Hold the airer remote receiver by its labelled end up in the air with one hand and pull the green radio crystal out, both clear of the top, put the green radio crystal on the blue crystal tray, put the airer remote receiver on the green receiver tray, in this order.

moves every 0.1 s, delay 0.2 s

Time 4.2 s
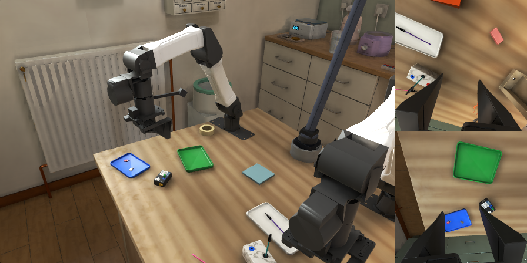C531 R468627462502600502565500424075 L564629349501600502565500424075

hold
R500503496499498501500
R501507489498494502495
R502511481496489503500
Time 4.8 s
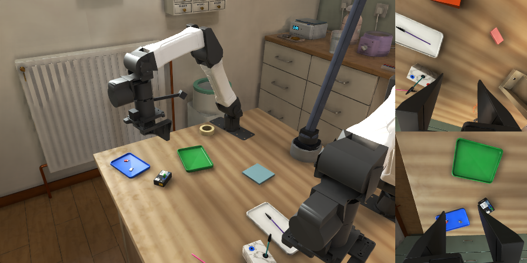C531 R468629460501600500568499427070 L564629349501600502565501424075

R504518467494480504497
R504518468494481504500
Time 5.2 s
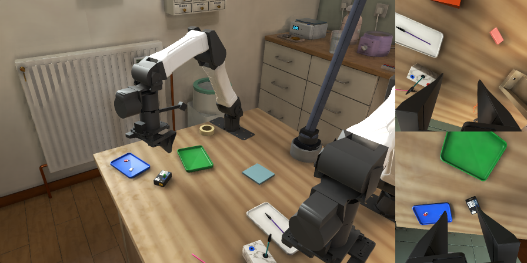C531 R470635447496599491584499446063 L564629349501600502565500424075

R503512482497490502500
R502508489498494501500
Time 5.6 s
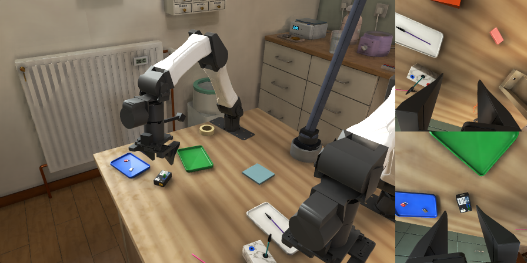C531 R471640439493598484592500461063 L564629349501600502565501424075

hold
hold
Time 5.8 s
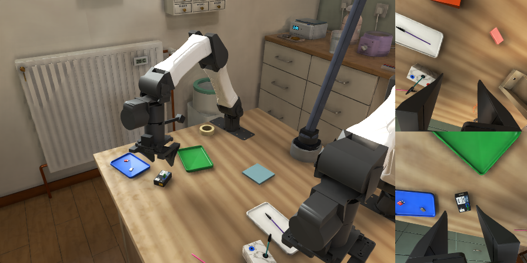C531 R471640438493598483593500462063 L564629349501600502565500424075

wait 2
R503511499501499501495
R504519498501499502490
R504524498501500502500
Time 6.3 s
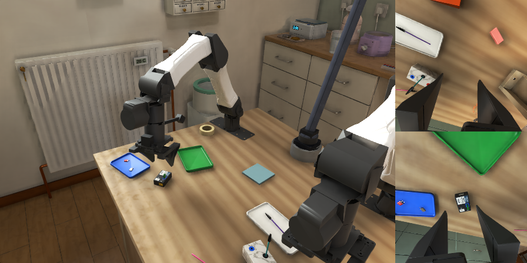C531 R471640438493598483593500462060 L564629349501600502565501424075

R502523497501501502497
R500520497
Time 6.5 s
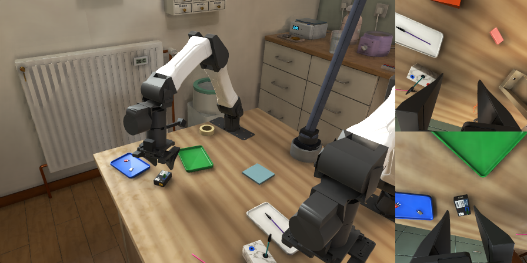C531 R472644438492598484593502463053 L564629349501600502565501424075

R500516497
R500510499
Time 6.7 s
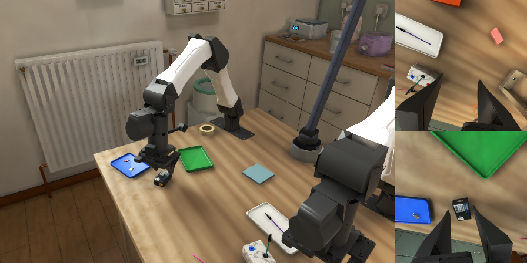C531 R472648437490598484593504462050 L564629349501600502565500424075

hold
hold
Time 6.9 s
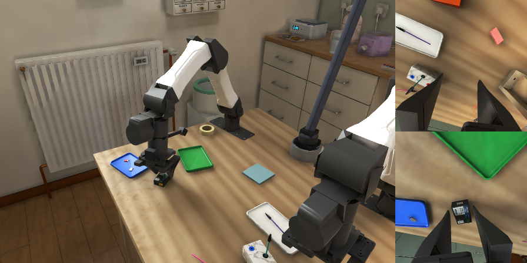C531 R472651437490598484593504462050 L564629349501600502565500424075

R501503500500500500460
R501503500500500500460
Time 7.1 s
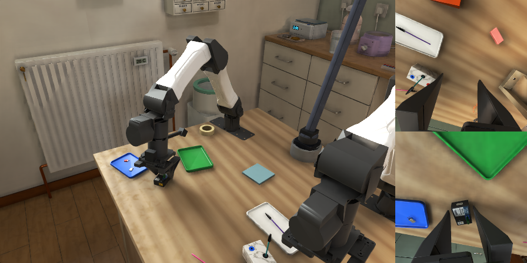C531 R471651437490598484593504462050 L564629349501600502565500424075

R502502500501499500461
R500502501501500500500
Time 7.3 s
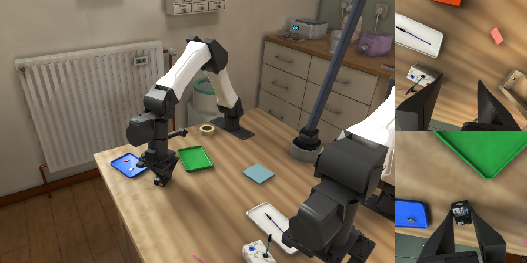C531 R471651436490598484592503462035 L564629349501600502565501424075

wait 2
R501490500 L493501510496501501500
R502479500 L485502521492501502496
R510470496500506500500 L476504535488502503500
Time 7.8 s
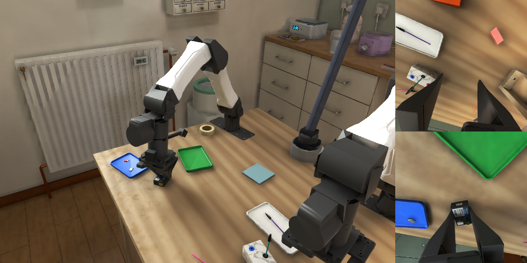C531 R471651436490598484593504462034 L564629349501600502565500424075

R518469491500512500500 L470505543485502506500
R526476487499516501500 L468505547484502508500
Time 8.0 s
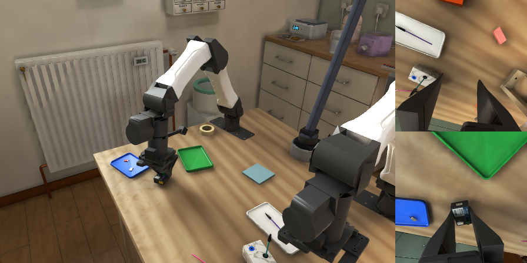C531 R472648437490598485593503462034 L562630353500600497564497423071

R531486485498519501500 L469503548485501511496
R534493485498520501500 L469503548486501513500
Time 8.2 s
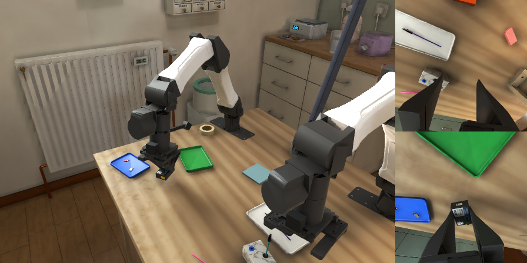C531 R475643436490599486590503456034 L555631361497599487563492423071

R534499486498520501500 L468503549488501515500
R531509487498519501500 L466503550490501516500
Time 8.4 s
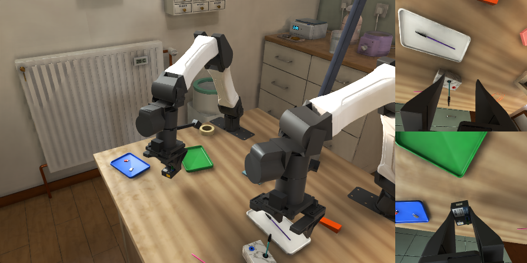C531 R481640433487598487583503445034 L549632371491597477563488423067

R527519490499516501500 L465502551492501518496
R517524494499509501500 L468503546494501518500
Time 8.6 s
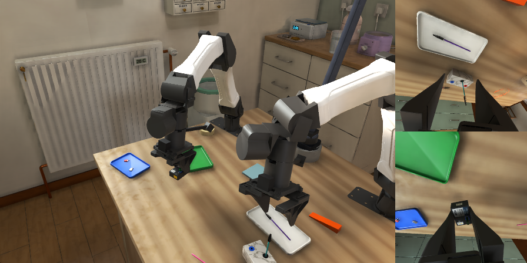C531 R488640430485598487575503434034 L542633380481593469564487424067

R508526497 L473504539496501517500
R503523499 L479503531498501513500
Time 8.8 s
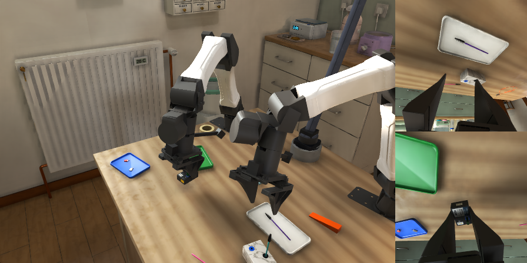C531 R494645428483598489565503424034 L533634392468587462565491424063

R501518500 L486501522499501510500
R500510501 L492499512
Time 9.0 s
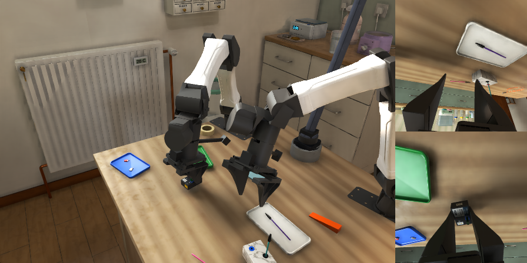C531 R495648427483598488565502424034 L529635398461583461565495424063

R500507501
L500500501500500501500
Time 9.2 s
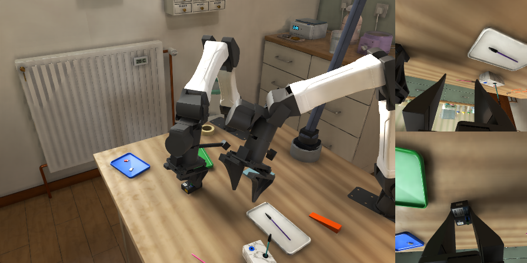C531 R496651427483598488565502424034 L526635402455580460565499424063

hold
L500500500
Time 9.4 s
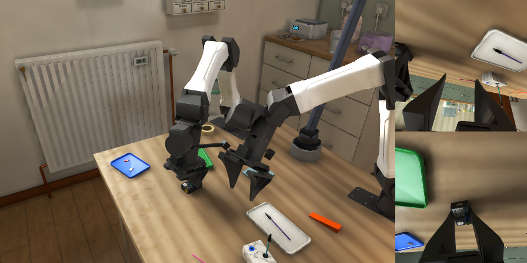C531 R496651427483598488565502424034 L525635403454579460564499423063

R500507501501501500520
hold
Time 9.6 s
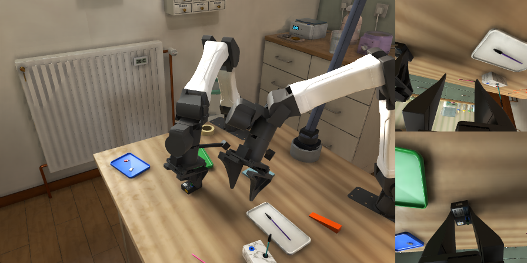C531 R496651427483598488565502424034 L525636403453579460564500423063

hold
hold
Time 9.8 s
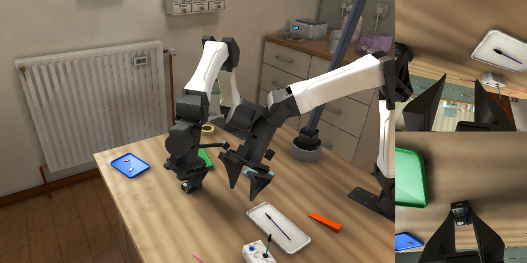C531 R495651427483598488564502423046 L525636403453579460564500424063

R500503500
R500494501
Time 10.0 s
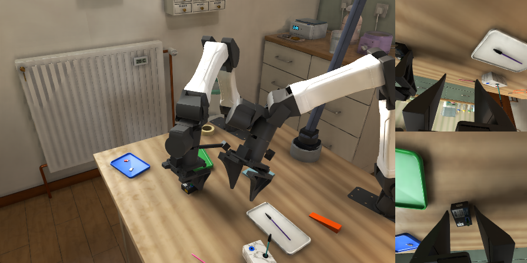C531 R496652427483598488564502423054 L525636403453579460564500423063

R500481502
R499466506500502499497
R496457512499504497493 L498499502
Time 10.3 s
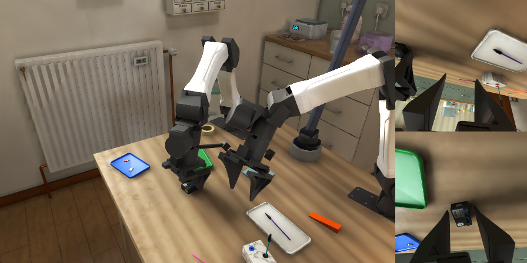C531 R496651428483598489564503423054 L525636403453579460564500423063

R493463523499508493500 L492500509
R491475533499512490495 L485502517
